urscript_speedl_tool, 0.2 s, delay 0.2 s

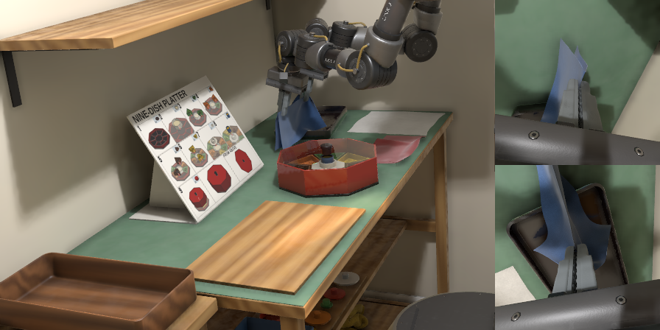R 120 569 2343, -24 96 12, -86 -27 43, 2. L 44 567 2188, -22 96 15, -87 -27 43, 2. Base. Camera 695, -3 31 95, 99 10 0

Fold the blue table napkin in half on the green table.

speedl(in_tool([0.005, -0.066, -0.010, 0.01, 0.01, 0.00]), a=5) # right
rq_move(242) # right
speedl(in_tool([0.004, -0.067, -0.009, 0.02, 0.01, 0.00]), a=5) # left
rq_move(255) # left
set_base([0.000, 0.000, 0.00])
